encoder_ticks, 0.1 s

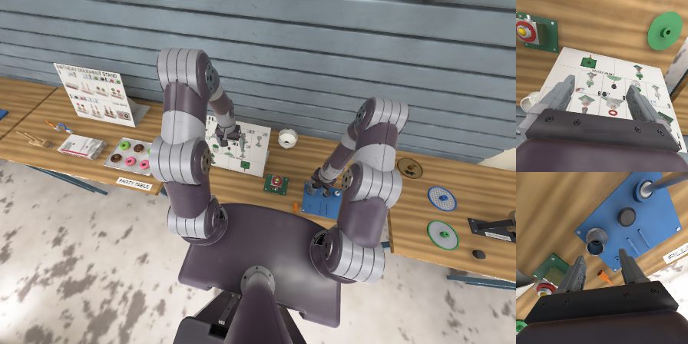R joints 2 62 0 120 1 -2 -154, 382 -201 875, 0 0 -100, -50 -87 0, 60. L joints 8 30 20 102 0 28 -8, 436 242 1016, 0 0 -100, 0 100 0, 94. Torso joints 827. Base. Camera 4 14 1682, 43 10 -90, 23 -97 0
2073,2748,2049,3418,2063,2026,301,60,2140,2384,2281,3213,2048,2363,1955,94,827,0,0,2048

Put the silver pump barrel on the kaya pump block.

2065,2797,2043,3359,2064,2044,308,59,2140,2384,2281,3212,2048,2363,1956,94,827,0,0,2048
